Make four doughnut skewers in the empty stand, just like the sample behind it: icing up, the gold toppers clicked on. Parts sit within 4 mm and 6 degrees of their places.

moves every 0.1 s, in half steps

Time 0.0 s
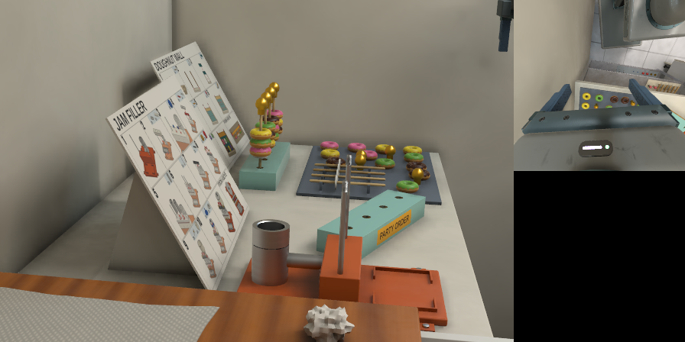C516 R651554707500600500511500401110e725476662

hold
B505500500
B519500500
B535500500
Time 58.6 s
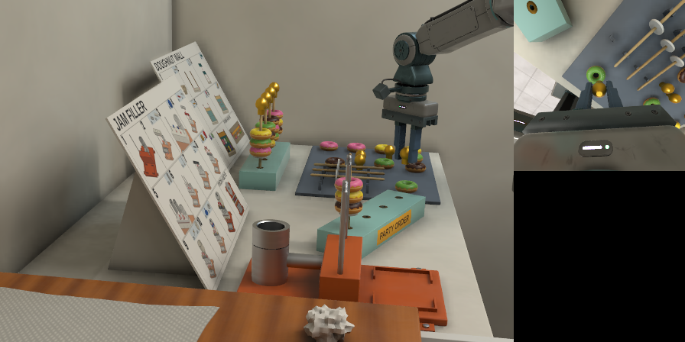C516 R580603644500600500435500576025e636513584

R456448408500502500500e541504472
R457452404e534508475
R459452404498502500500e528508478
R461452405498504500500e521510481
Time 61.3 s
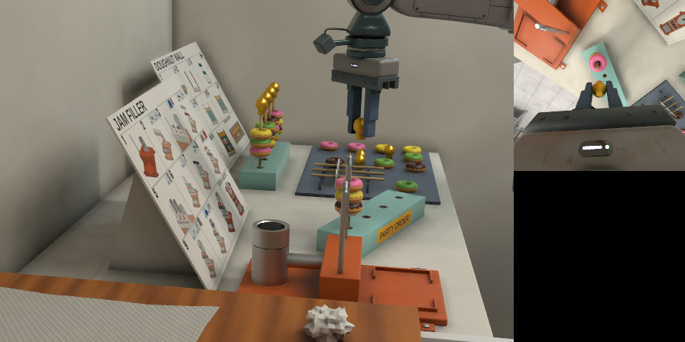C516 R546573567500600500439500579025e632526577

R475516480
R479514482
R486512488
R493510495498500502500
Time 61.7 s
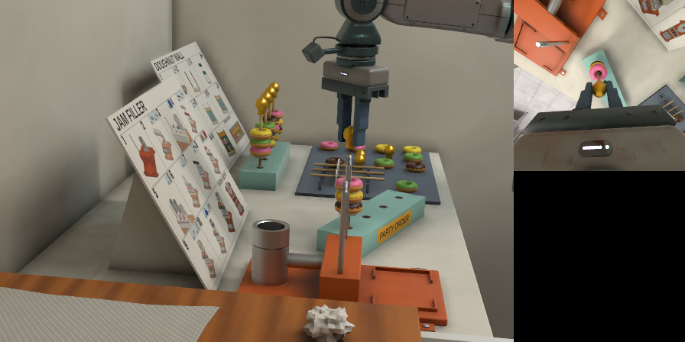C516 R542576563500600500440500580025e627530579

R498512498
R502512500
R504512503
R504512503
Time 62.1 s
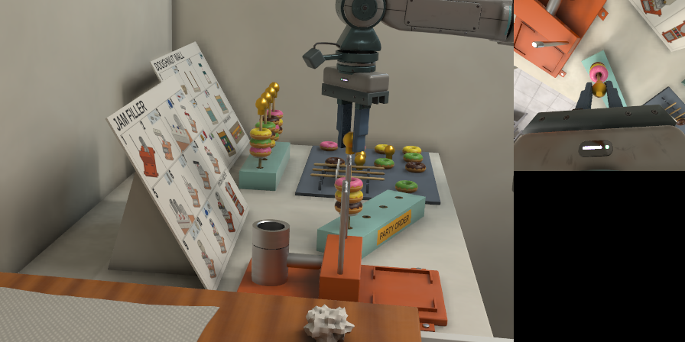C516 R542579563500600500440500580025e628530578

R504512503
R504512499
R503512492
R502512490
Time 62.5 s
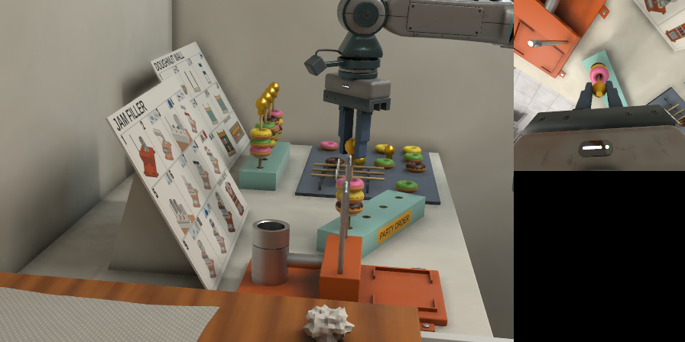C516 R543582562500600500440500580025e629531577

R501512492
R500516498
R500522500
R500526500
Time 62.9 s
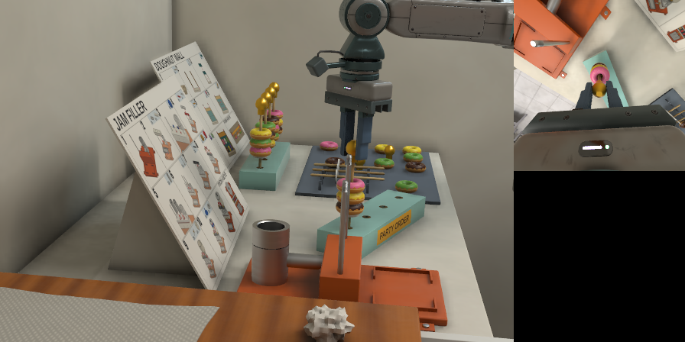C516 R543582562499600499440500580025e629531576

R498530500
hold
R498532498
hold
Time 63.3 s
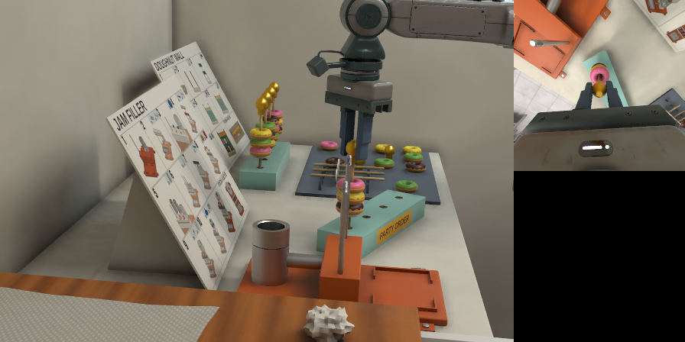C516 R543582562499600499440500580025e630531576

hold
hold
R496510499
R494490499
R494482499
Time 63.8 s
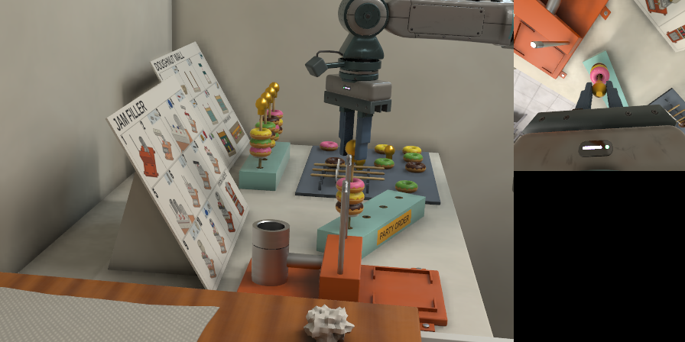C516 R543582562500600500440500580025e629531577

R498478502
hold
R500496500
hold
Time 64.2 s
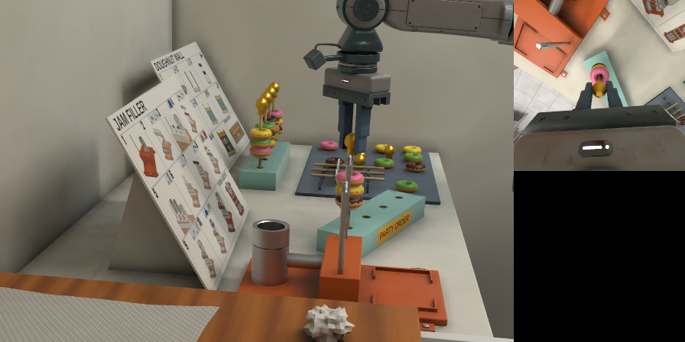C516 R542579562500600500440500580025e628530578

hold
R500506502502500500509e499512494
R500512502504500499500
R500516502
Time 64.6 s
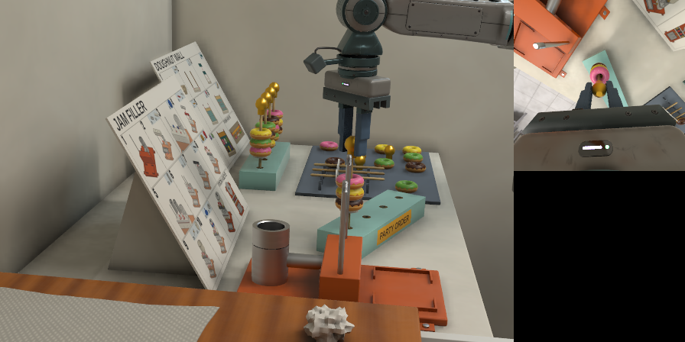C516 R542580562500600501440499580026e628532577

R500510502
R500506502
R500504500
hold
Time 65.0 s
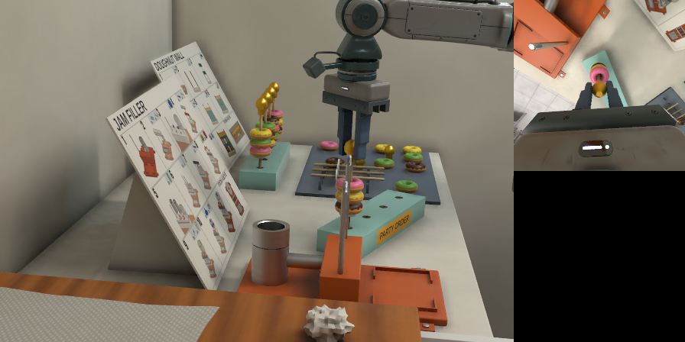C516 R542582562500600502440499580026e628532577

R500500500502500500515
hold
hold
hold
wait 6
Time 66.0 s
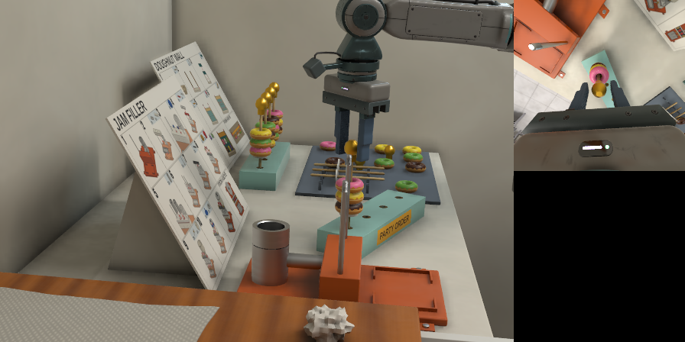C516 R542582562500600503440498580041e628533577

R500484502498500500500
R503464505
R511442522493504503500
R524432542491508509500
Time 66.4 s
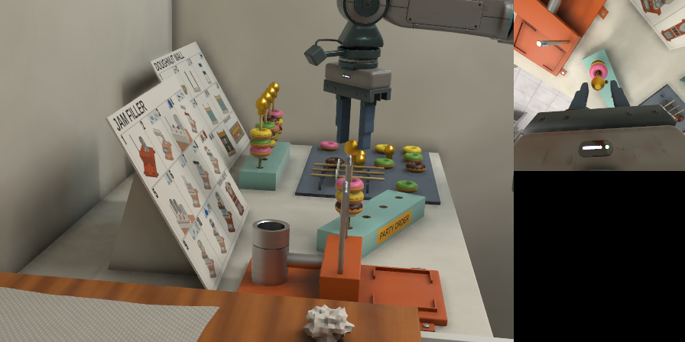C516 R543575563500600500441499581041e629529578

R538442569490512513500e571440489
R547462587492516515489e583446485
R547482599492520515500e581452491
R546490607491520517500e571456497
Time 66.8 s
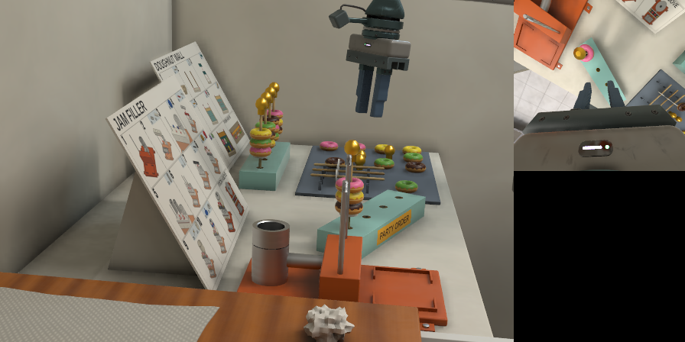C516 R552567580489599494450500587030e645517576

R537502611491520519500e559466501
R527514610493522519500e542474503
R515528610493524519500e526482504
R508536611493524521500e509488506
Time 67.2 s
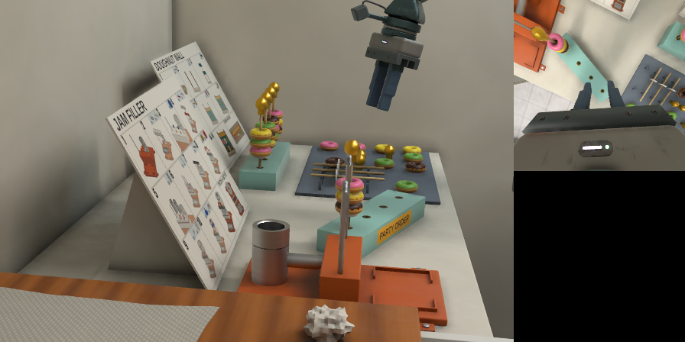C516 R557568600477597490462500592030e654510577

R505544610495522521500
R501546608496522522500
R499548607496524522500e475494514
R499548609496524522500e467496517
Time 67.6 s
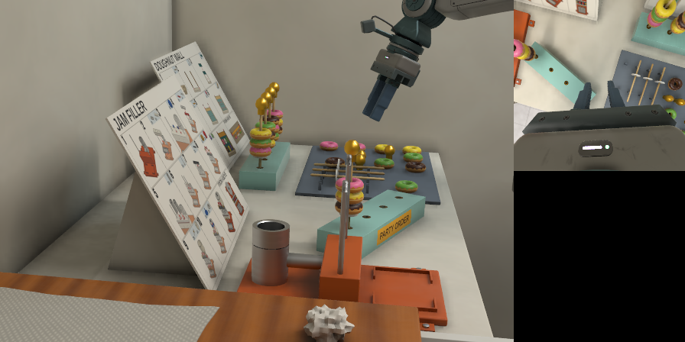C516 R558579625458590491480500598030e652508580

R499548609496522522500e458498522
R499548607498522522500e449502524
R501548609500522522500e439508525
R501548609500522522500e429518527
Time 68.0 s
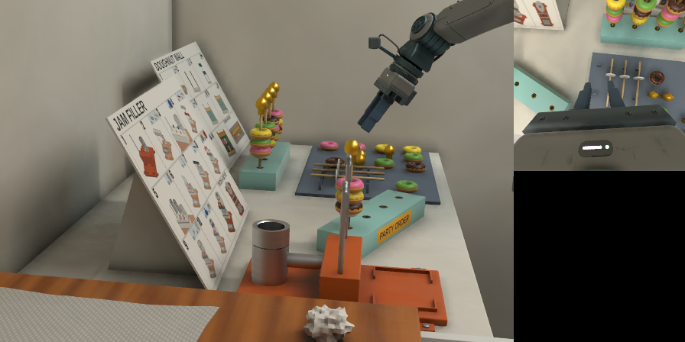C516 R558589648443582497496500600030e641508585

R501548609500522522500e419532527
R499550605501522520500e411548526
R500556587503518519500
R500562565502514514500
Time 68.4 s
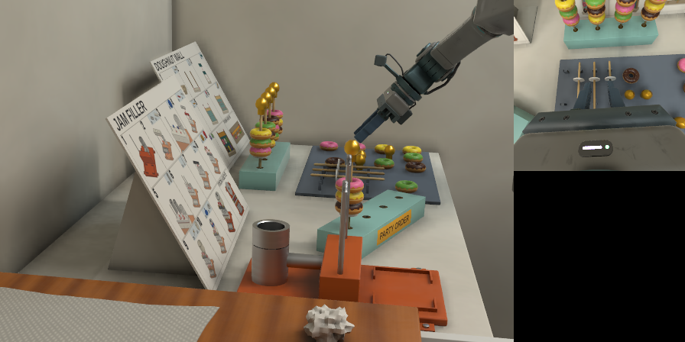C516 R558600669432573507511500599030e623518591

R500554536501508508500
R501540516
R502522502
R500508500
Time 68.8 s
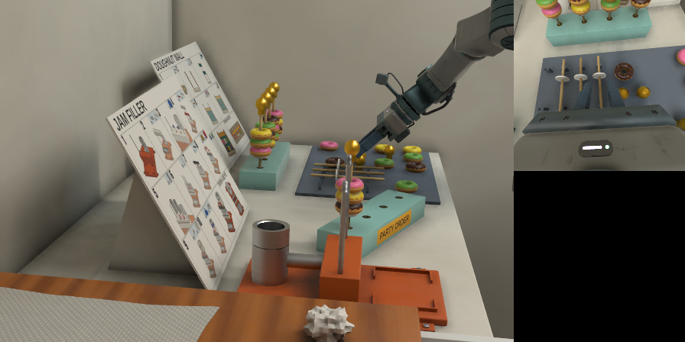C516 R558609674430571510514500599030e615525593

hold
hold
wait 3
R492512501e493518495
R481524503
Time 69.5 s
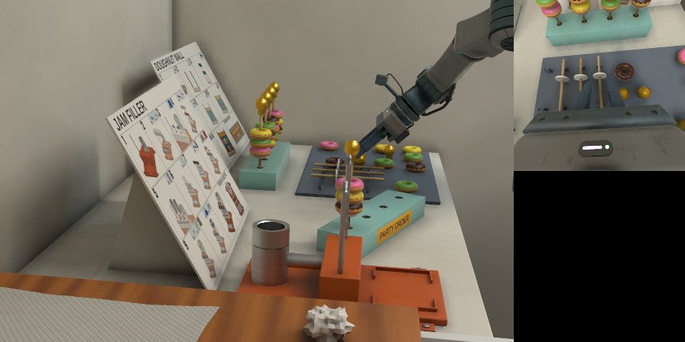C516 R557610674430571510514500599030e614527593

R475536504
R477538504
R485532504
R492526501
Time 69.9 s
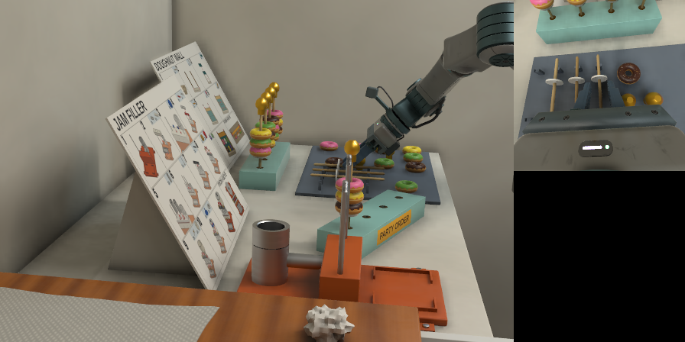C516 R553616675430571510514500599030e610533594

R494514499
R498506500
R500502502
R500500502500502500470
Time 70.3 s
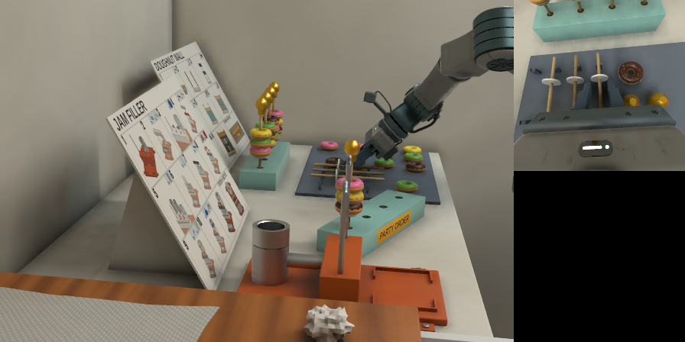C516 R552619675430571510514500599030e609535594

R500500500
Re501508494
hold
hold
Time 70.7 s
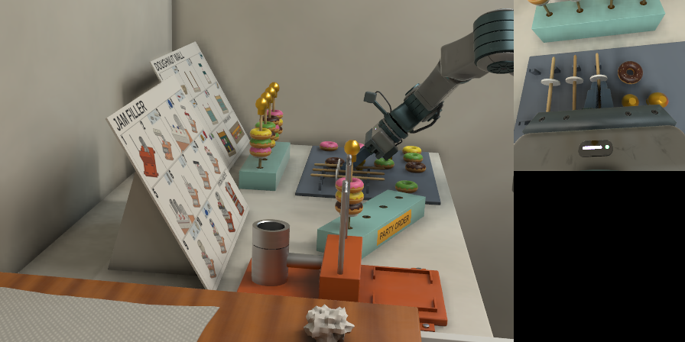C516 R552619675430571510515500599005e609536593

hold
R500484500
R500464498502498500500
R500436486511490498500
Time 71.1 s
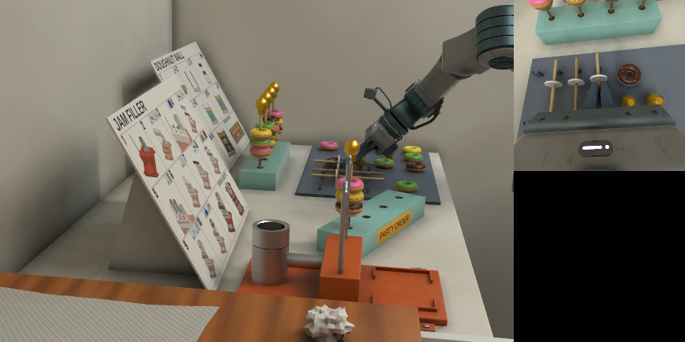C516 R552616675430571510515500599005e610533593

R499422467521482497500e559456463
R499422441535468494500e577478435
R498432423548458492500e588500419
R498438415554452491500e594512418
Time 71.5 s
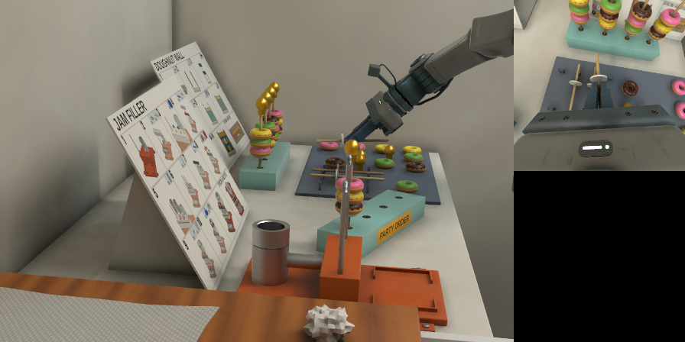C516 R552600664431571512493476597005e625527582

R498440413556450491500e595518428
R498440413555450489500e591520438
R500442413555450489500
R500448415555450489500
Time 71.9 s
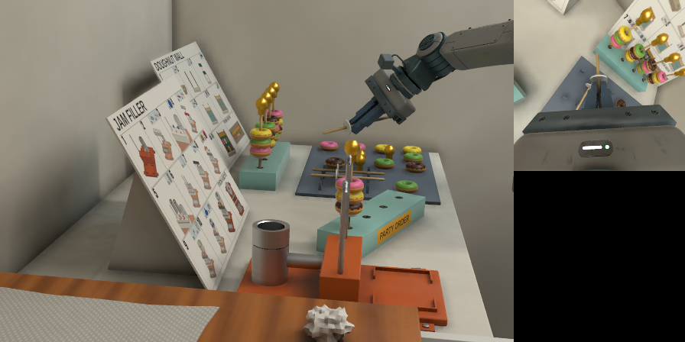C516 R552589648431571515462447576005e645531568

R498454415555450487500
R498462413555452487500e566534468
R498470413553452486500e560540469
R500478413553450484500e553540474
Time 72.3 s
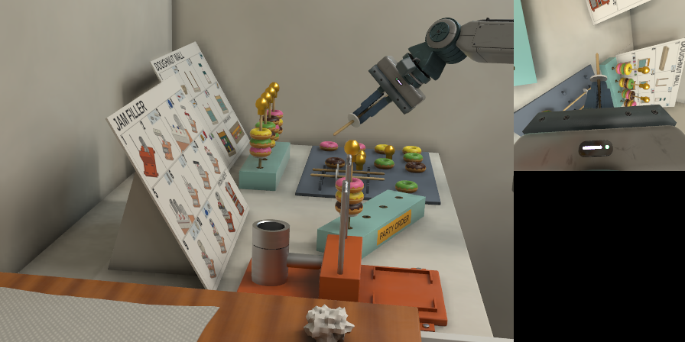C516 R552580630432570519436430532005e659537561

R500486415553450484500
R500494415553450484500
R500502413553452484500
R500510415552452482500e532538487
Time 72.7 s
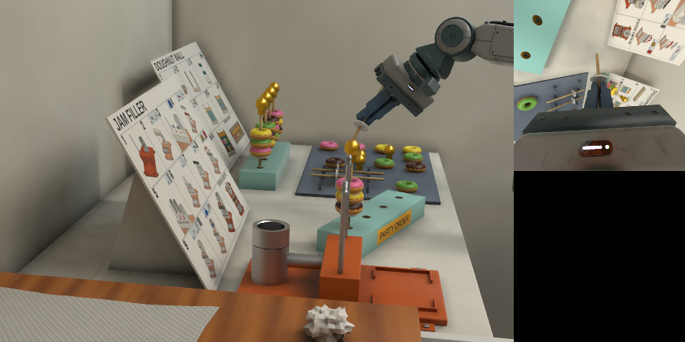C516 R552578610432570522427438473005e669544557

R500516415552450480500e528538488
R498520415552450480500e522534491
R498520415552450482500e521530493
R500522415550452482500
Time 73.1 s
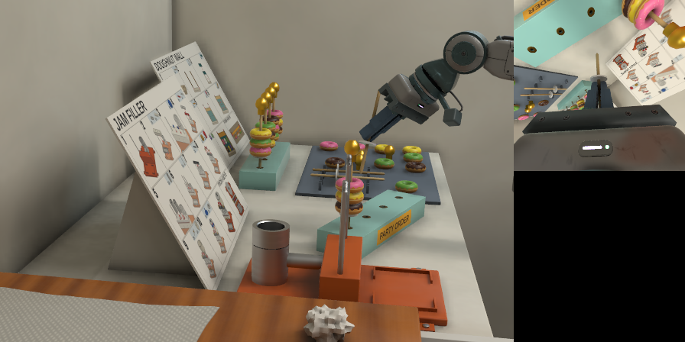C516 R551582592434571525438467429005e674552555

R501524419548454481500
R500532435539464484500
R499538453528474488500
R500538474515484492500e503528496
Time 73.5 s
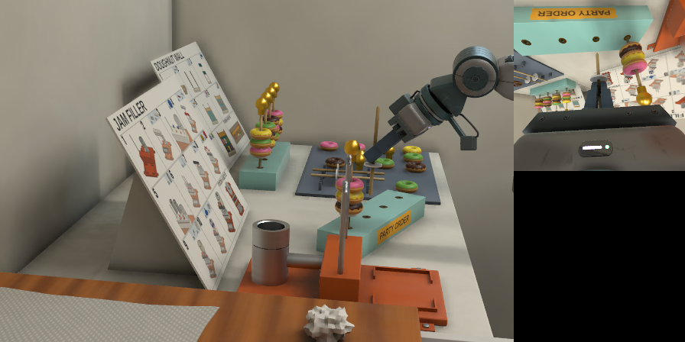C516 R552588578435571527458496409005e677556554

R500534490507492497500e498522498
R498520498
hold
hold
hold
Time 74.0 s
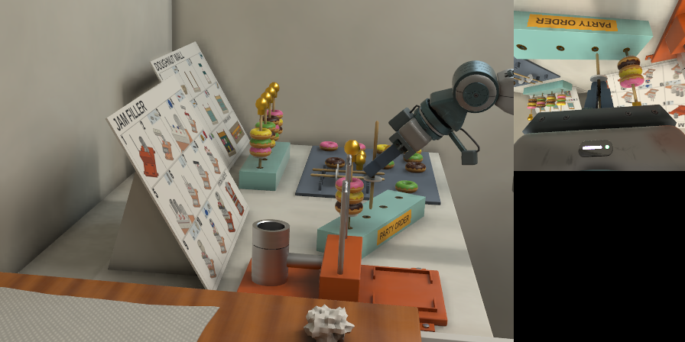C516 R551592576435571527461500408005e677559554

hold
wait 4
R506510503
R507520505
R501520506
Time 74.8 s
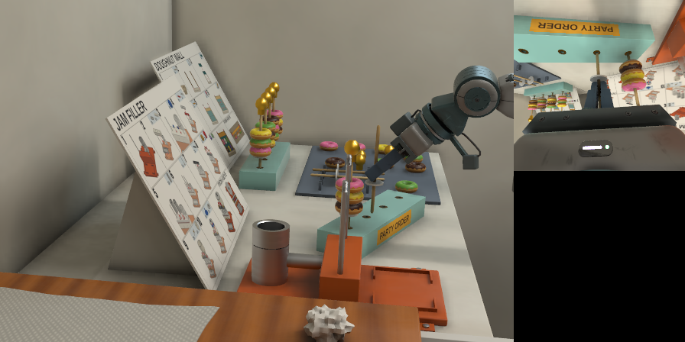C516 R552594577435571527461500408005e678560554

R491514507
R487510506
R489508504
R493504503
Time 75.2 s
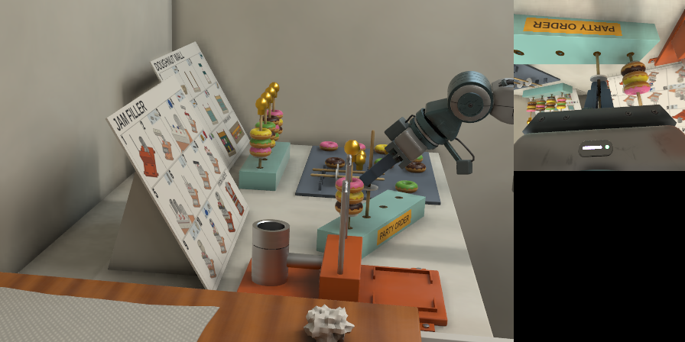C516 R550597578435571527461500408005e676561554

R498504502
R502508500
R502512498
hold
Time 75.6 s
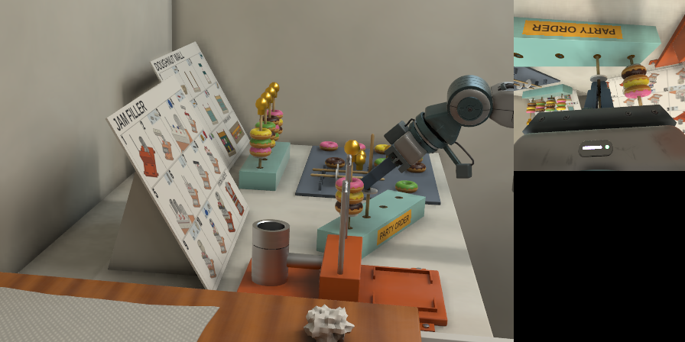C516 R550599578435571527461500408005e676562554

hold
hold
R502512502498500500508
R502522502496500497500e498506500
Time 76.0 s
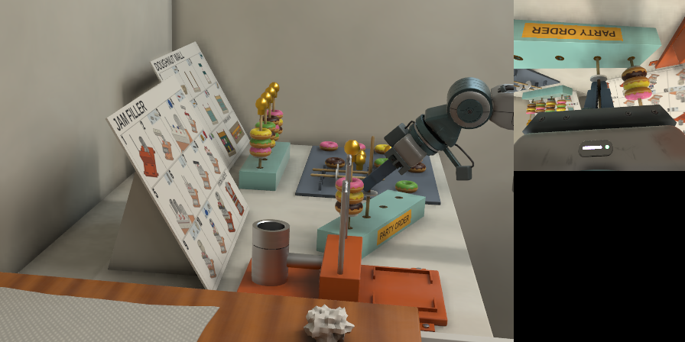C516 R550600578435571527461499408005e676562554

R500526502494500497500e496510499
R497522504494500497508e498500500
R499514504496500499500e500498500
R500506502
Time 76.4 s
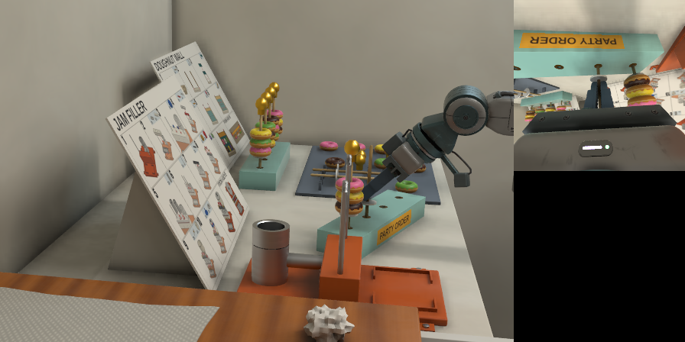C516 R550604578435572524461496408005e675562554

hold
R500502500500500500523
hold
hold
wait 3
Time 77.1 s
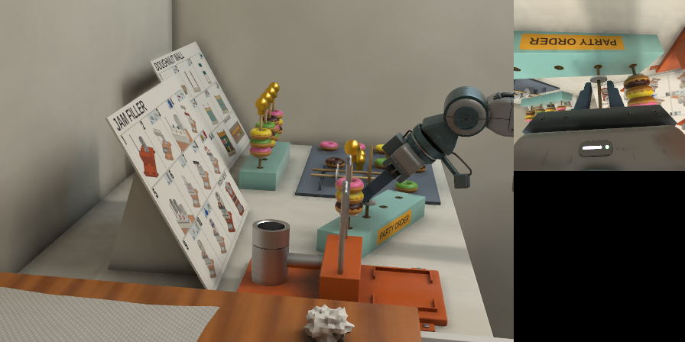C516 R550604578435572524461496408028e675563554

R509486497
R521468495502500500500
R536446500495504503500
R544432513483508507500e548460504
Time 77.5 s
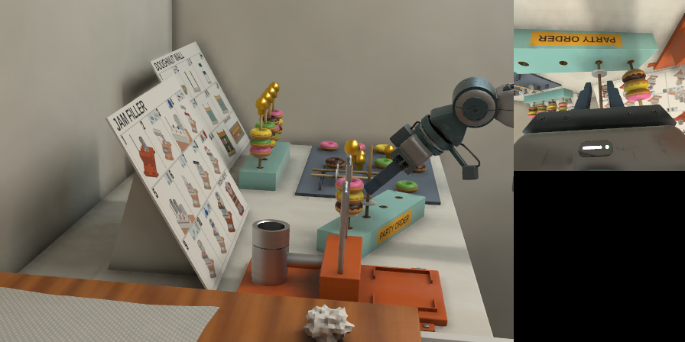C516 R553600578435572525461497408028e679560554

R540436539460516508500e535430510
R531446562440522507534e513402518
R524454577431526503500e494382527
R526458579430528497500e480380535
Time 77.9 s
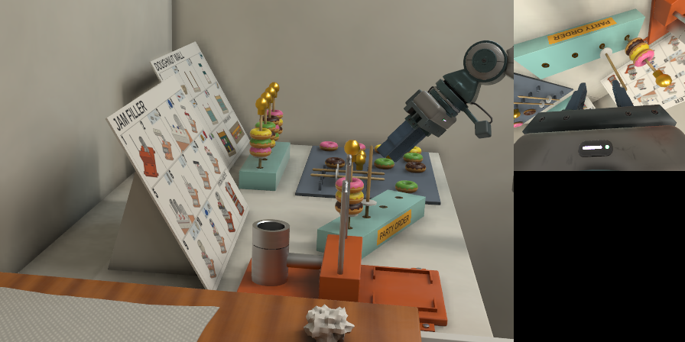C516 R561587589434575506449461423063e683541557

R528464579431530491500e464380545
R527472581434532483500e453384555
R529484582437532478500e439392563
R531498582440534472500e430402570
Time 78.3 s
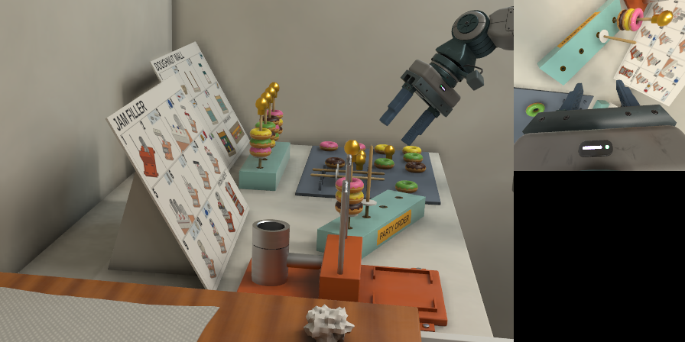C516 R567581605441579483430439462062e674517568

R533516584443534464500e413414575
R533532586446536459500e400430581
R532548588452538456500e388452581
R535558587459538453500e382472578
